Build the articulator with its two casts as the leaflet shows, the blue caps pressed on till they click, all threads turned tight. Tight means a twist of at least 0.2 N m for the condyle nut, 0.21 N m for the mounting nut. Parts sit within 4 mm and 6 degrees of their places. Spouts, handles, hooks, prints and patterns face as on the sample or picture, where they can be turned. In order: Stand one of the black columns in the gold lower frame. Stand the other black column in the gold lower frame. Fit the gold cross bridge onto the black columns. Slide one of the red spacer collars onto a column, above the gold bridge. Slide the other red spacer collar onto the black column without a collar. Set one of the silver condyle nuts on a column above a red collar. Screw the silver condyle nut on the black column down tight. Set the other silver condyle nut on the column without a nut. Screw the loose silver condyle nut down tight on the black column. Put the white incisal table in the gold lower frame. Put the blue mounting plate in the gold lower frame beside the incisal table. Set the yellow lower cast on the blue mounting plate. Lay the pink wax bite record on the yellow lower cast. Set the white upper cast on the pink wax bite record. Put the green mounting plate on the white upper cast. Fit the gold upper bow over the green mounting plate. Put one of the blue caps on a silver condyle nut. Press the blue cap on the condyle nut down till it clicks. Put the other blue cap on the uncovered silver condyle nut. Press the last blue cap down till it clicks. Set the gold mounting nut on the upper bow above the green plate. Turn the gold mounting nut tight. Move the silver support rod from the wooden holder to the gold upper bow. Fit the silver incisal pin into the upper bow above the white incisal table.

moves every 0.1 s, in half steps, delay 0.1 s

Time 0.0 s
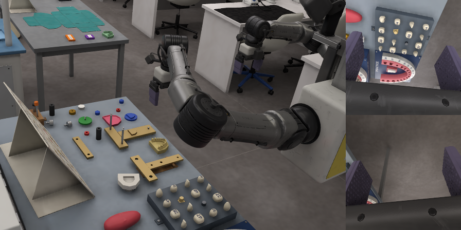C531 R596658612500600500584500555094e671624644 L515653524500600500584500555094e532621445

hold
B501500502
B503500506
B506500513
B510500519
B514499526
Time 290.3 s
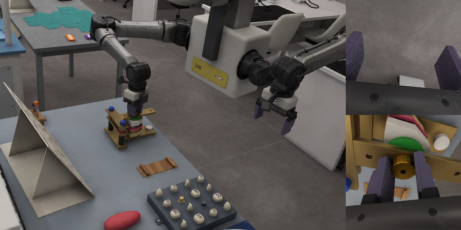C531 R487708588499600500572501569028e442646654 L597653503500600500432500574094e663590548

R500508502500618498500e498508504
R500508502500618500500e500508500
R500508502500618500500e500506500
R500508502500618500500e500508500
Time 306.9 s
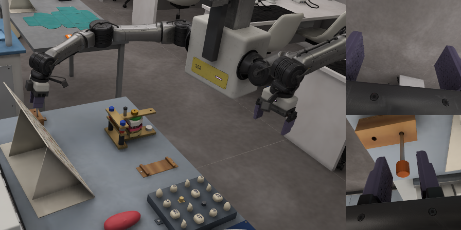C531 R387713591485598490554500416034e439656663 L597653503500600500432500574094e663590548

hold
hold
hold
hold
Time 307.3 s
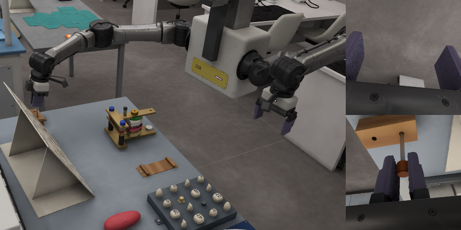C531 R387713591485598490554500416015e439656663 L597653503500600500432500574094e663590548

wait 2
R500476500
R500452500e498468504
R506442500500496500500
R518450502500492500500
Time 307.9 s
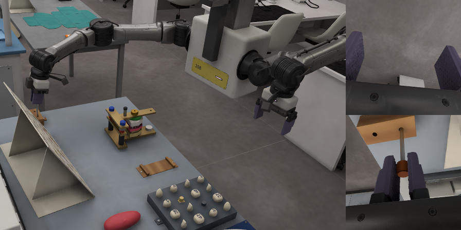C531 R387709591485598490554500416014e439654663 L597653503500600500432500574094e663590548

R550458503500480500500
R578460502500470500500
R596462504500464500500
R604464503500460498500
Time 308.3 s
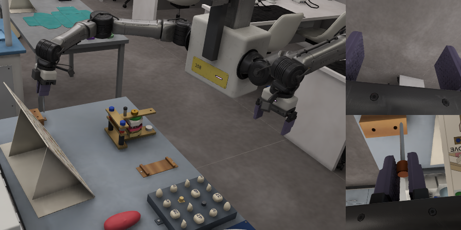C531 R396699592486598488564500424014e438648670 L597653503500600500432500574094e663590548

R608466505500460498500
R608468505500460500500
R608468505500460500500
R610470503500458500500
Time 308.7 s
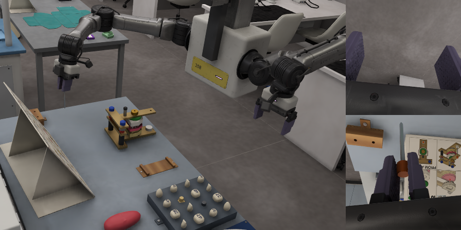C531 R417692593489598485583500444014e437644680 L597653503500600500432500574094e663590548

R610472503500460498500e502480514
R612474505500460498500
R612474505500460498500
R610474505500458500500
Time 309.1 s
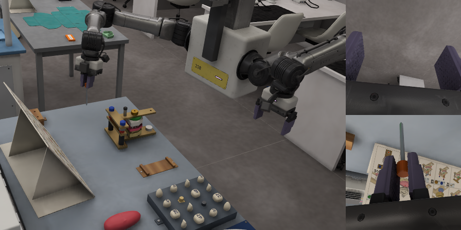C531 R440686594494598482595500470014e438640684 L597653503500600500432500574094e663591548

R610476503500458500500
R612478503498458500500
R614480505498460498500
R614482505500460498500e503480468
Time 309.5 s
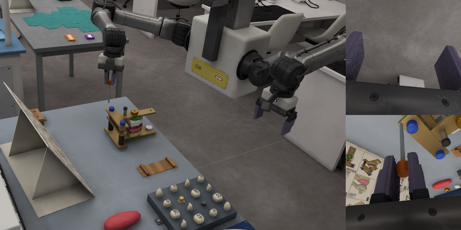C531 R463681595499598480600501499014e438638682 L597653503500600500432500574094e663590548

R612486505500460498500e507476458
R612490505500460498500e509480450
R612500505500460498500e509494442
R606508505500462500500e510498436
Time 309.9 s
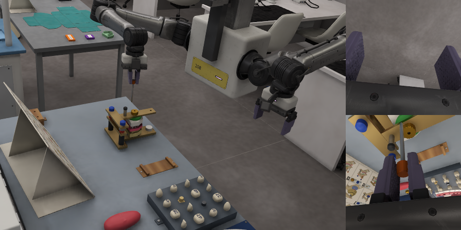C531 R486678596505598480596500527014e439634674 L597653503500600500432500574094e663590548

R580520504498468500500e509508448
R550528503498476498500e505516466
R522522501500488498500e502512484
R506510500
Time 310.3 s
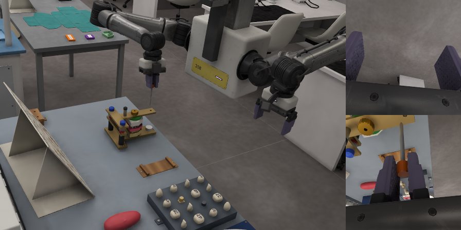C531 R503682597510598482587500549014e440635663 L597653503500600500432500574094e663590548

hold
hold
R500510500
R500520502
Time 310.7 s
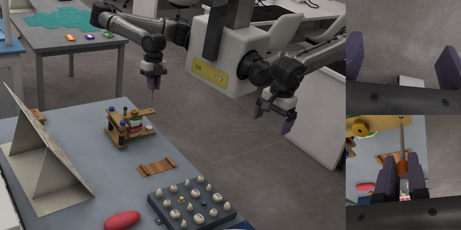C531 R504683597510598482587500549014e441635663 L597653503500600500432500574094e663590548

R500524502
R498520500500498500500
R500512500
R500506500
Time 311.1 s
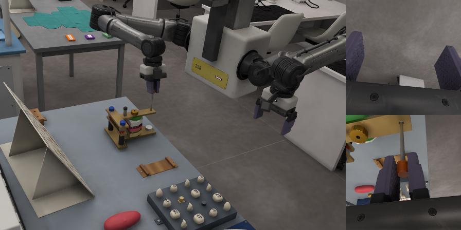C531 R503687597510598482587500550014e440638662 L597653503500600500432500574094e663590548

hold
hold
R500526500
R500554500
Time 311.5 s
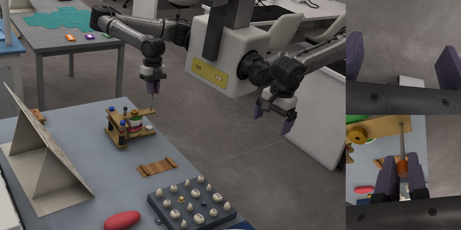C531 R503688597510598482587500550014e440639662 L597653503500600500432500574094e663590548

R500574500
R500578500
R500566500e500534494
R500546500e500526496
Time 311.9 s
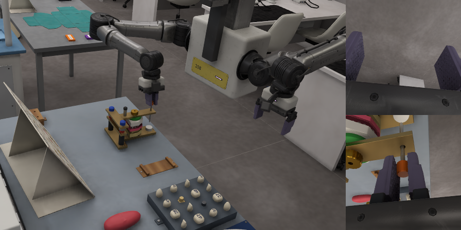C531 R504705597510598482586500550014e440649661 L597653503500600500432500574094e663590548

R500522500e500514500
Re500506500
hold
R500502500
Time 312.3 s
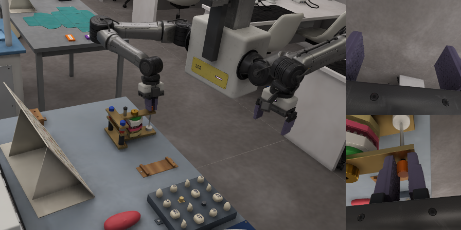C531 R504707597510598482587500550014e440651661 L597653503500600500432500574094e663590548

R500502500500500500512
hold
hold
hold
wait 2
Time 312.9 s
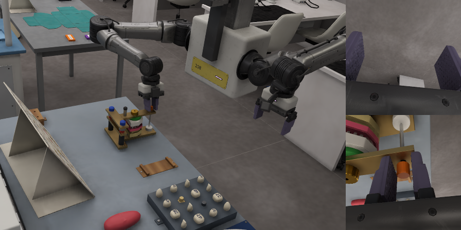C531 R504708597510598482587500550026e440651661 L597653503500600500432500574094e663590548

R500494500
R500474500
R500448504
R506422518
